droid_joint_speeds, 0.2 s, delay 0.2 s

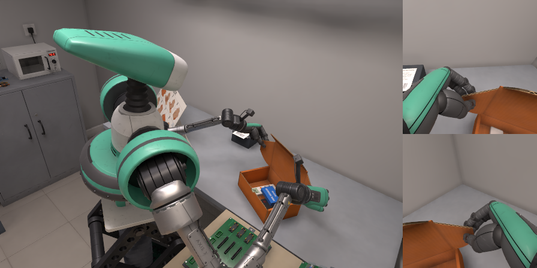R joints 19 46 -20 113 25 -56 88, 567 -220 177, 43 56 -71, 81 -59 3, 0, tips 14 40 123, 25 50 125, 6 54 125, -10 42 56, -22 42 51. L joints 27 24 -27 109 13 -65 81, 583 90 184, 37 -59 -72, -86 -50 -3, 0, tips 12 -41 123, 24 -52 124, 2 -55 125, -10 -42 56, -22 -42 51. Torso joints 322. Base. Camera -92 -680 843, 36 77 -54, 92 -39 5

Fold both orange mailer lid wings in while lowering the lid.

[0.11, -0.66, -0.50, 0.05, -1.07, -0.69, 0.53, 1.00, 0.000, 0.000, 0.000, 0.000, -0.005, 0.000, 0.000, 0.002, 0.005, 0.000, 0.000, 0.000, 0.000, 0.000, 0.000, 0.08, -0.51, -0.51, -0.14, -0.94, -0.53, 0.67, 1.00, 0.000, 0.000, 0.000, 0.000, 0.000, 0.000, 0.004, -0.006, 0.006, 0.000, 0.000, 0.000, 0.000, 0.000, 0.000, 0.002, 0.000, 0.000, 0.00]
